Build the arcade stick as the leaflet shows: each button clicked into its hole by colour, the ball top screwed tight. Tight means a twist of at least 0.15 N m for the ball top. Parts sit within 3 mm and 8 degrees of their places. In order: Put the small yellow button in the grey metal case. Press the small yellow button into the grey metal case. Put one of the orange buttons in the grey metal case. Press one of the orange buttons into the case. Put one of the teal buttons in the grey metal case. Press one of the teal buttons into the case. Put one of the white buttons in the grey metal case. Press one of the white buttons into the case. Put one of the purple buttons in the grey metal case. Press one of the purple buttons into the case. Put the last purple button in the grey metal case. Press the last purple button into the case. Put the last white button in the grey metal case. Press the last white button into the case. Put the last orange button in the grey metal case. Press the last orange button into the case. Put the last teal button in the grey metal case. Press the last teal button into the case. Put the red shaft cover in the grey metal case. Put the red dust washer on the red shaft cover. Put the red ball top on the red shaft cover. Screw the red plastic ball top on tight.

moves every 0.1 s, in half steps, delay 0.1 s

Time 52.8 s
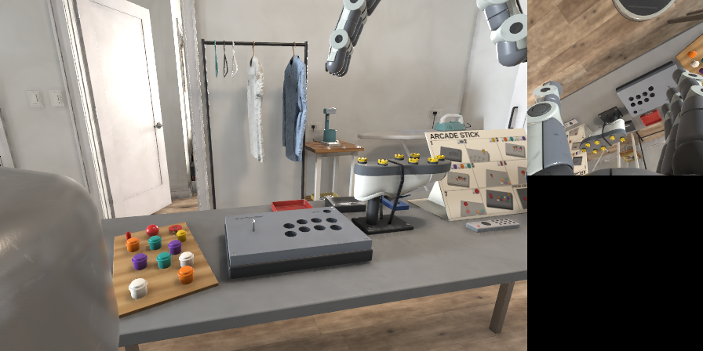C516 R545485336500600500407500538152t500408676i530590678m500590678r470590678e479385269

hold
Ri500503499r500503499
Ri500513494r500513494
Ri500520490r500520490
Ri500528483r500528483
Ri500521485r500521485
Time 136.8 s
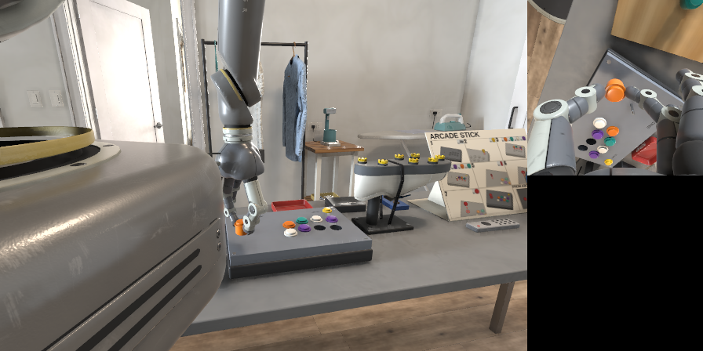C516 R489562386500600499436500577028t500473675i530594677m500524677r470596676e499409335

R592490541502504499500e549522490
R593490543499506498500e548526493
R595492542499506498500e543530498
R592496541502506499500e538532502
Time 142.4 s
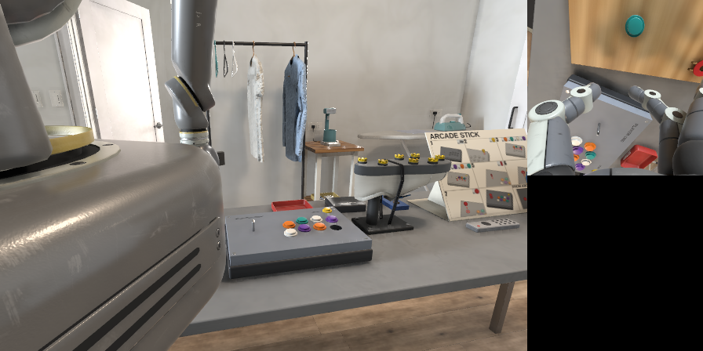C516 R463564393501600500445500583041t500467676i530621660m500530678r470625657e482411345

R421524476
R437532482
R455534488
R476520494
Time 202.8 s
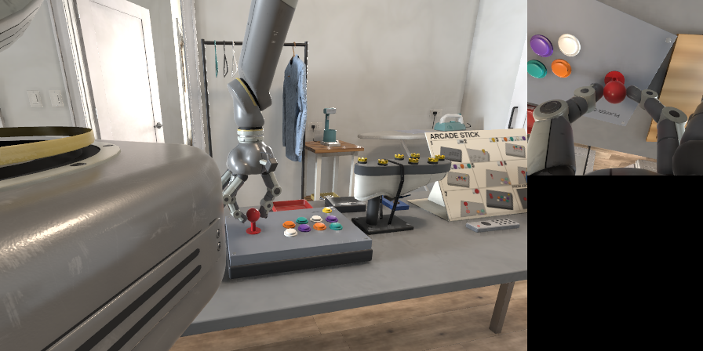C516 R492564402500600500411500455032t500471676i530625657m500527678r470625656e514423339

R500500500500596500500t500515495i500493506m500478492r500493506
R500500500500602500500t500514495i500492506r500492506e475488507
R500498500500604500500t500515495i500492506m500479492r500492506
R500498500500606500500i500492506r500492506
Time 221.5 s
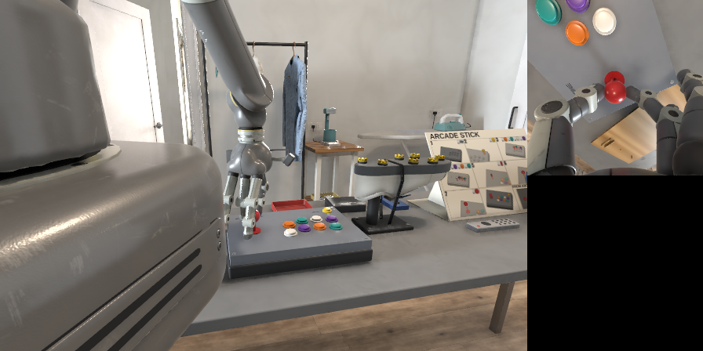C516 R492565402500600500462500407028t500474676i530595676m500524678r470595676e456418353

R498498501502520499500
R498498501502538499500m500471488
R500498500500528500500
R500498500500512500500
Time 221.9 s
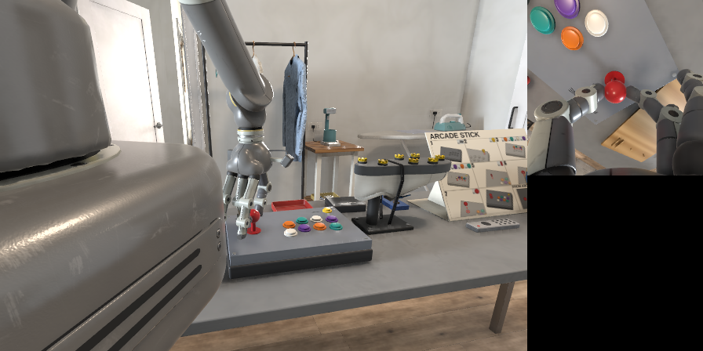C516 R492565402500600500448500414028t500474676i530595676m500525678r470595676e454418353

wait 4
R500500500
hold
hold
Rt500510497m500485495
Rt500499500m500499500
Rt500498500m500501500
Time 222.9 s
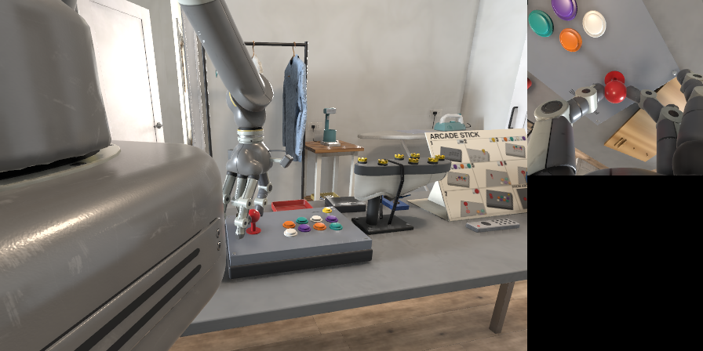C516 R492565402500600500447500415028t500474676i530595676m500525678r470595676e454419354

Rt500497500m500502500
Rt500497500m500503500
hold
hold
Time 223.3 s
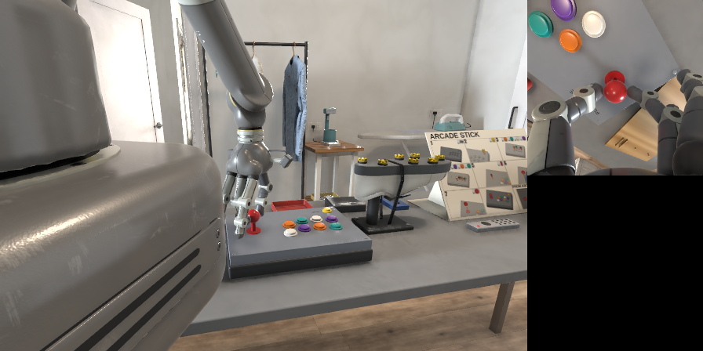C516 R492565403500600500446500416037t500469676i530595676m500529678r470595676e453419354

Ri500512494r500512494
R502488499t500499500i500520489r500517491
R500468500i500520488r500520487
R499442498t500493500i500516489m500506500r500515490
R499416498t500494500i500511491r500513490e466464462
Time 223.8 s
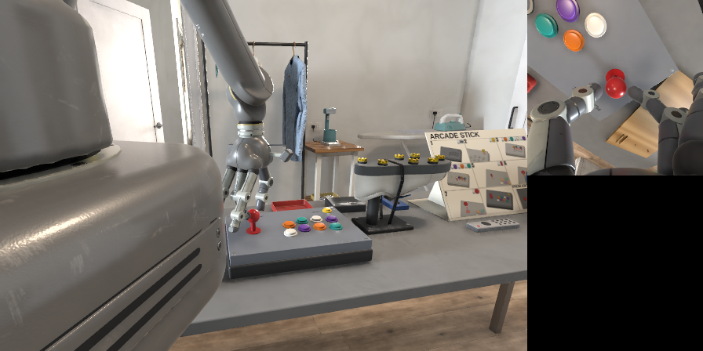C516 R492560402500600500446500416038t500468676i530615665m500529678r470613666e453417352

R500402500t500493500i500507494m500507500r500508493e463460456
R498400501t500493500i500503497m500507500r500504496
R500422500r500504496
R502464499i500505496r500503497
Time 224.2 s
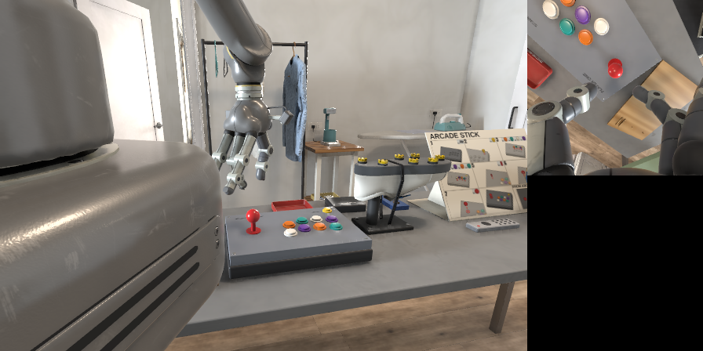C516 R492539402500600501446501416055t500460676i530621661m500538678r470620661e447407342

hold
R501502502
Ri500501499r500503497
Rr500506495
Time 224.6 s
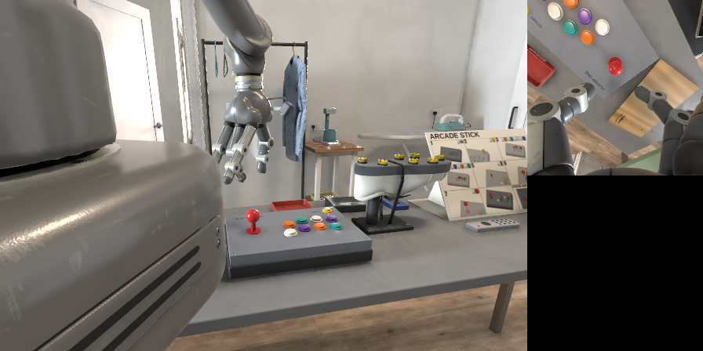C516 R492537402500600500446500416059t500458676i530625657m500540678r470618662e447405340

hold
Rr500505496
Rr500503497
hold
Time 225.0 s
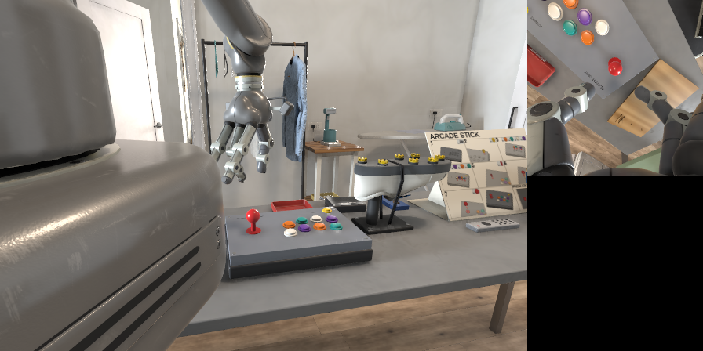C516 R492537402500600500446500416059t500458676i530625657m500540678r470623658e447405340

hold
hold
hold
hold
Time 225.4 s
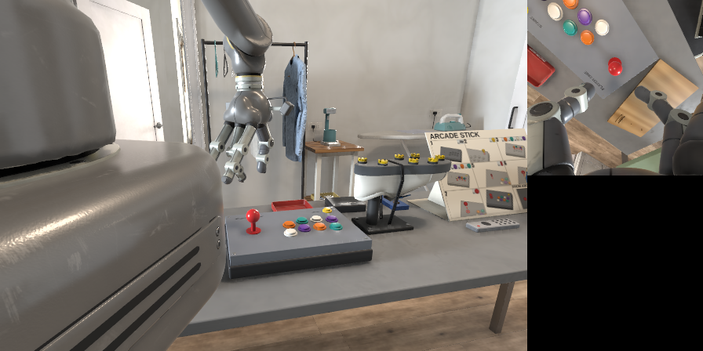C516 R492537402500600500446500416059t500458676i530625657m500540678r470624657e447405340

hold
hold
hold
hold
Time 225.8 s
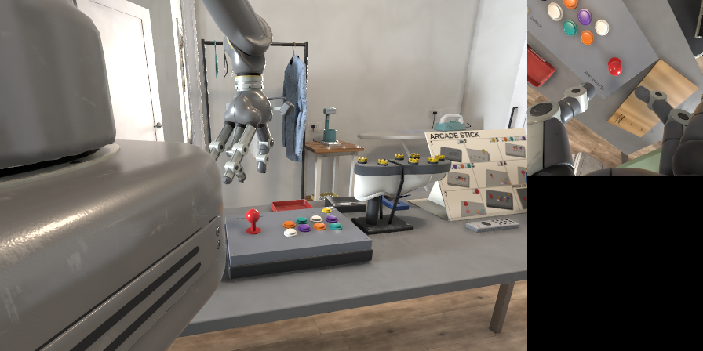C516 R492537402500600500446500416059t500458676i530625657m500540678r470625657e447405340

done
